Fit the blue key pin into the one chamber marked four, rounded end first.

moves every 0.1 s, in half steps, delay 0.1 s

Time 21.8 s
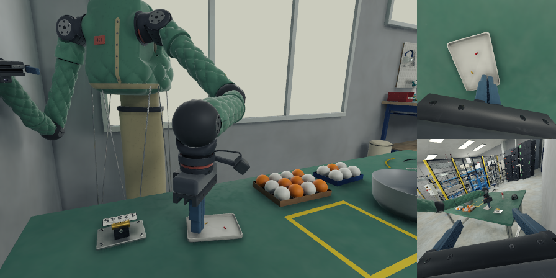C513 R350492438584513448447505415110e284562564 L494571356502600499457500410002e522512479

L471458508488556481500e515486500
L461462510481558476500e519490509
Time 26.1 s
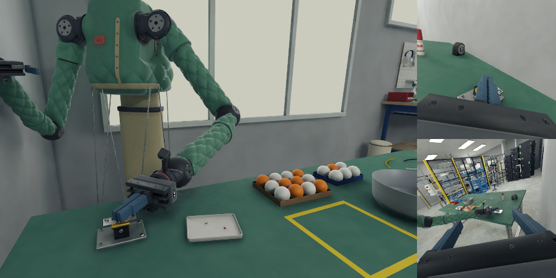C513 R350492438584513448447505415110e284562564 L456565352458507409409500542002e523536518

L499502503
hold
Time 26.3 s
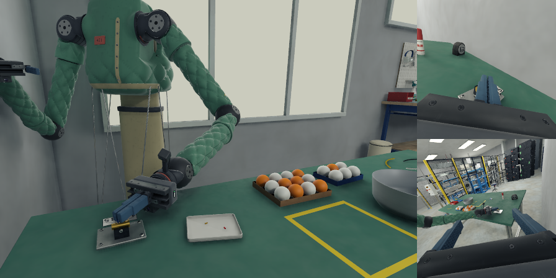C513 R350492438584513448447505415110e284562564 L456565352458507409409500542002e522536518

hold
L498496501500500500522
hold
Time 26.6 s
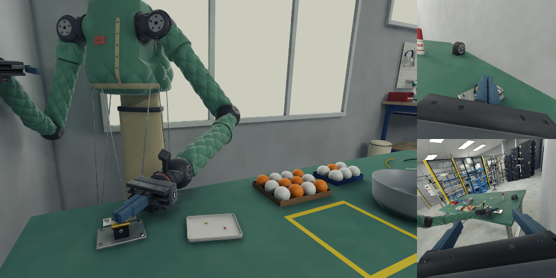C513 R350492438584513448447505415110e284562564 L456565352458507409409500542002e522536518

hold
L499496503
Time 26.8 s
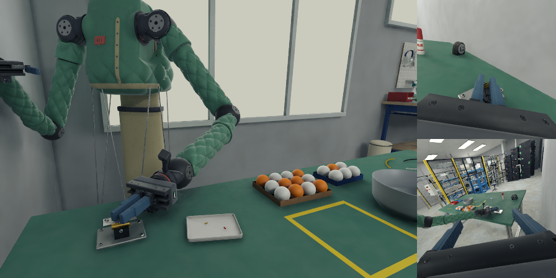C513 R350492438584513448447505415110e284562564 L456565352458507409409500542024e522536518

hold
hold
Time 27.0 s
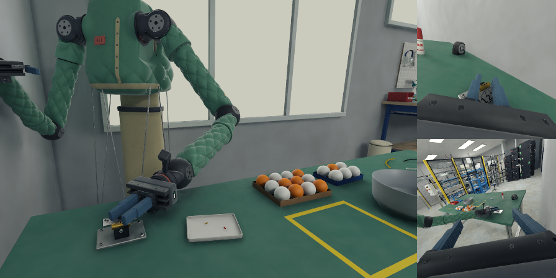C513 R350492438584513448447505415110e284562564 L456565352458507409409500542024e522536518

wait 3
L499494503
hold
